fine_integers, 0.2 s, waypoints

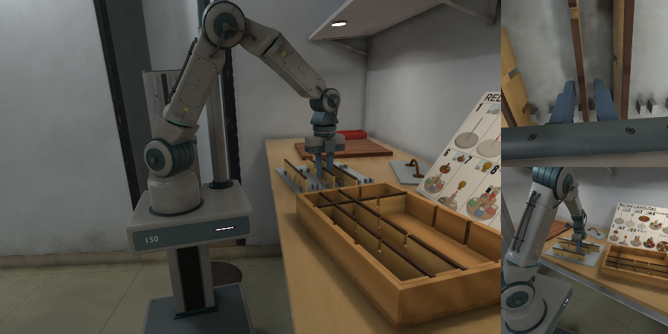R 110 461 37, 0 0 -100, 6 100 0, 21. Base. Camera 900 85 313, -95 17 -27, 20 98 -6
11037,46074,3745,-941,-31372,-5,2115,0,0,0

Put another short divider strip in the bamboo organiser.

11029,46151,3727,-934,-31371,-9,15,-2,0,-2
